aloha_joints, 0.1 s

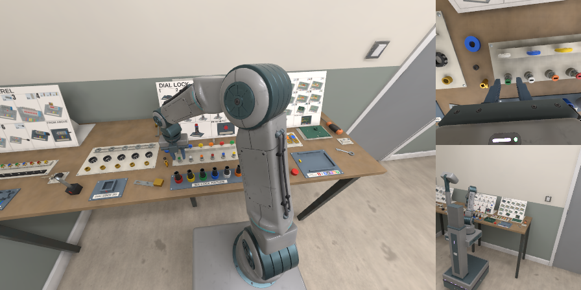R joints -10 23 31 107 -14 55 47, 443 270 43, 0 0 -100, 1 -100 0, 34. Torso joints 400. Base. Head -7 46. Camera 3 141 562, 69 -8 -72, -11 -99 0
[-0.179, 0.394, 0.541, 1.860, -0.243, 0.954, 0.820, 0.31, 0.400, 0.000, 0.000, 0.000, -0.115, 0.808]

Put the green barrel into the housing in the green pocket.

[-0.182, 0.395, 0.540, 1.864, -0.246, 0.946, 0.824, 0.31, 0.400, 0.000, 0.000, 0.000, -0.114, 0.808]
